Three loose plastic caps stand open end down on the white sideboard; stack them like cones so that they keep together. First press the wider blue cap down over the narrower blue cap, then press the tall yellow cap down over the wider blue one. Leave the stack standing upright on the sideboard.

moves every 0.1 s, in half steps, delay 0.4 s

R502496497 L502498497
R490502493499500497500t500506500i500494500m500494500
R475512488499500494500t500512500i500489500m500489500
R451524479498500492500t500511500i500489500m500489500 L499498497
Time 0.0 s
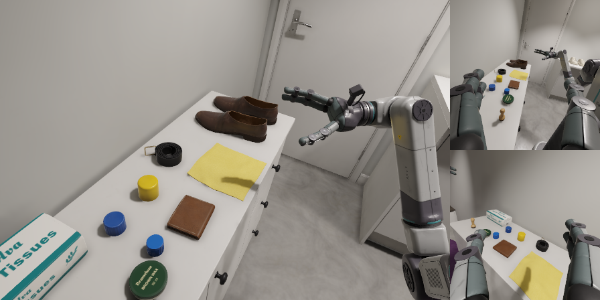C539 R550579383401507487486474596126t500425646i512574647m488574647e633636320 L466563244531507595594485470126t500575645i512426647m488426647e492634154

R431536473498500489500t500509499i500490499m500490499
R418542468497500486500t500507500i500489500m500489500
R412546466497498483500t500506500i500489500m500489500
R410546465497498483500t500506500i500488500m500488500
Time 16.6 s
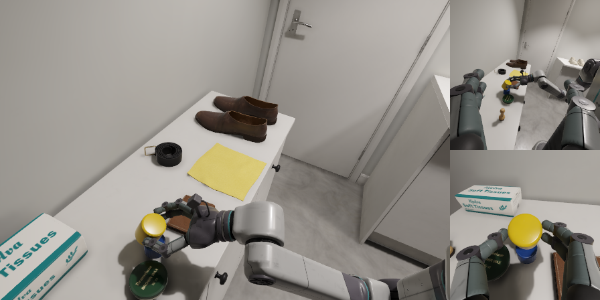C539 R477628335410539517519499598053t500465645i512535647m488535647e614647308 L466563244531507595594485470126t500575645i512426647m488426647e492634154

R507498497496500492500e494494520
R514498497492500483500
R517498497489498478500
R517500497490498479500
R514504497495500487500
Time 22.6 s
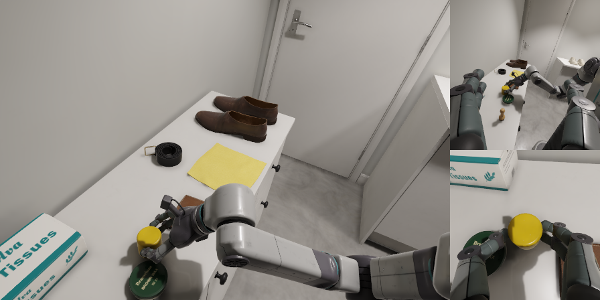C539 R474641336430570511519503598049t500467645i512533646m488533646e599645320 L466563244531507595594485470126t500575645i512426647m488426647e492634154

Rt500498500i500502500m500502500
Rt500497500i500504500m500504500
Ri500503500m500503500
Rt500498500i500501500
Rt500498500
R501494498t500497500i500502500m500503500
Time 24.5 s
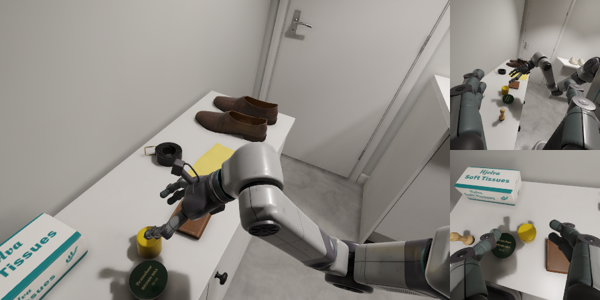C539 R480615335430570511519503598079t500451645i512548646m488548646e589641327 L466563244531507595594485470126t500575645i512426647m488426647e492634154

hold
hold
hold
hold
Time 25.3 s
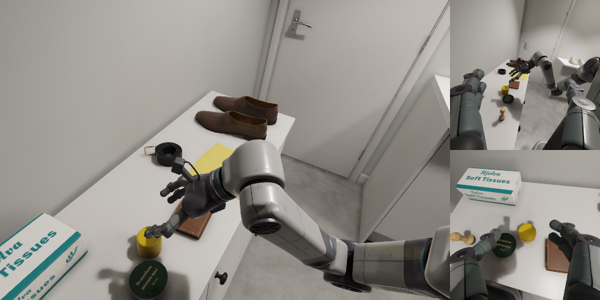C539 R480614335430571511519503598079t500451645i512548646m488548646e588641327 L466563244531507595594485470126t500575645i512426647m488426647e492634154

done
